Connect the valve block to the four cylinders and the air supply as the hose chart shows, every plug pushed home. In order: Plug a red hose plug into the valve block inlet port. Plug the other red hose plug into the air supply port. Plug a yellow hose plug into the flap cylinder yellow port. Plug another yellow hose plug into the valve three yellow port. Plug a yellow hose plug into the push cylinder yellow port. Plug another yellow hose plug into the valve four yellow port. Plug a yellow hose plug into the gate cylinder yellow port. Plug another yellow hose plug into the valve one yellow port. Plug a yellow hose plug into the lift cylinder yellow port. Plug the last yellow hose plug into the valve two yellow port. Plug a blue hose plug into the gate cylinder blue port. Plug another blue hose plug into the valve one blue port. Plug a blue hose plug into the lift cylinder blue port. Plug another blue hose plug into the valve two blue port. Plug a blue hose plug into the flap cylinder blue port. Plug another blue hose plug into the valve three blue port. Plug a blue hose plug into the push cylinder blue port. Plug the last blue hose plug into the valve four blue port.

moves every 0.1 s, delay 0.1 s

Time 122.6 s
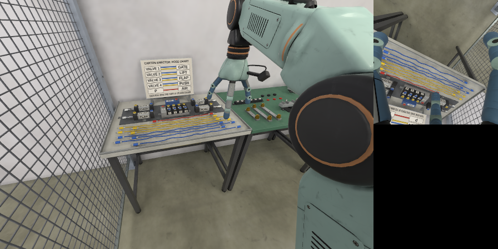C536 R539559358500600499403500475142t500418647i571541647m429541647e548522276 E486536

hold
B502500500
B509501500
B518503499
B527504499
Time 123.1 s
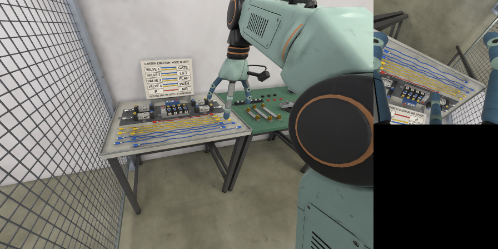C536 R538558358500600500403500475142t500418647i571541647m429541647e548522276 E486536

B536505499
B544506499
B550507498
B555508498
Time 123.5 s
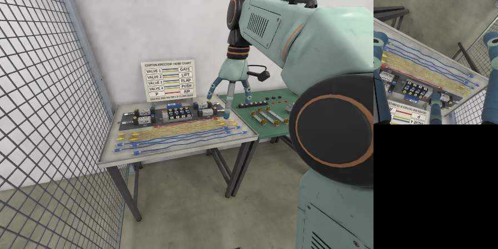C536 R539559358500600499403500475142t500418647i571541647m429541647e549522274 E486536

B559509498
B563509498
B567509498
B569510498
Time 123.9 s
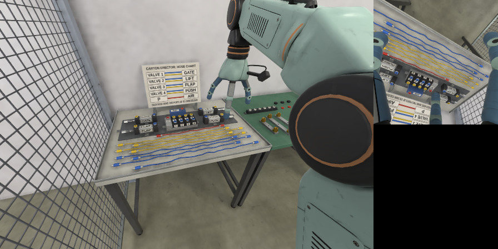C536 R539558358500600500403500475142t500418647i571541647m429541647e549522273 E486536

B569510498
B567510498
B565509497
B562509497
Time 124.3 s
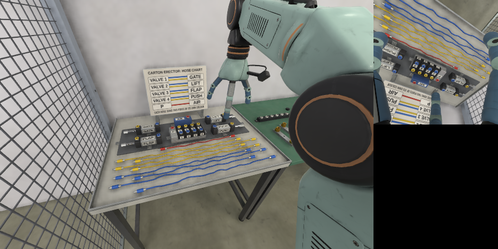C536 R539559358500600499403500475142t500418647i571541647m429541647e549522273 E486536

B558508498
B553508499
B547507499
B540505499
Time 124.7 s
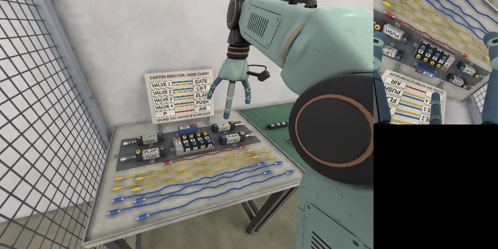C537 R539559358500600499403500475142t500418647i571541647m429541647e549522273 E486536

B531504499
B522503499
B513502499
hold
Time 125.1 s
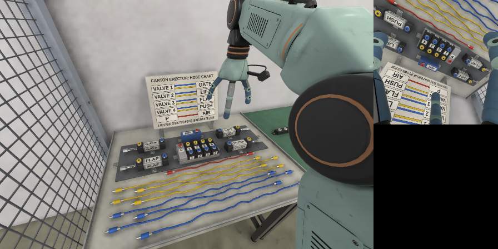C537 R539559358500600499403500475142t500418647i571541647m429541647e548522275 E486536

hold
hold
hold
hold
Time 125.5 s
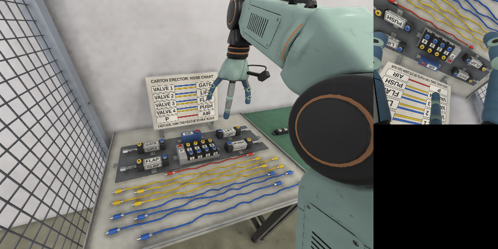C536 R539559358500600499403500475142t500418647i571541647m429541647e548522276 E486536

E499503
E496520
E492545
E489564
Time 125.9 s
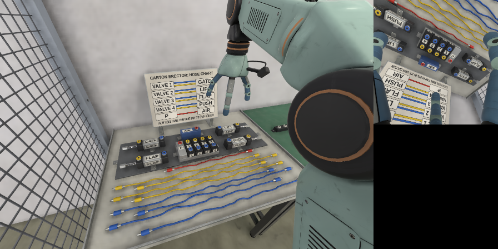C539 R537558359500600499403500474142t500418647i571541647m429541647e547521277 E485539

E489562
hold
hold
hold
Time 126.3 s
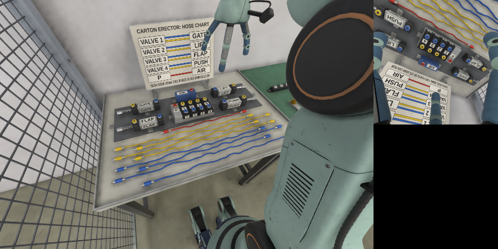C552 R532553363500600499405500470142t500418647i571541647m429541647e545516281 E483552

hold
hold
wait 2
R505509502502498497500t500508500i493496500m507496500
R511520504504496494500t500512500i490494500m510494500
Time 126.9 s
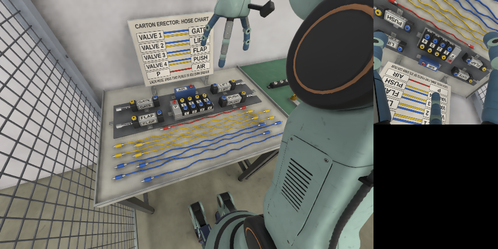C553 R532553363501600500405501470142t500419647i570541647m430541647e545515281 E483553

R518531506507494491500t500511500i491495500m510495500
R523540509509493488500t500508499i491495499m509495499
R526546510510492486500t500506500i491495500m509495500
R526548510510491486500t500505500i490495500m509494500
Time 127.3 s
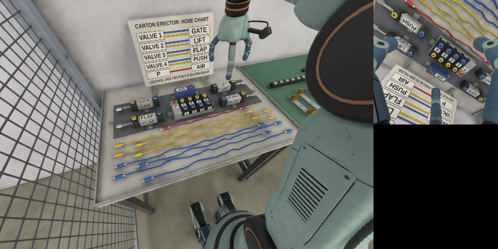C553 R541568367515598511409518462116t500433647i557533647m443533647e546513275 E483553

R527549510510491485500t500506500i490494500m510494500
R527549511510491485500t500507500i490494500m510494500
R527550511510491484500t500508500i490494500m510494500
R527550510510492483500t500508500i490494500m510494500
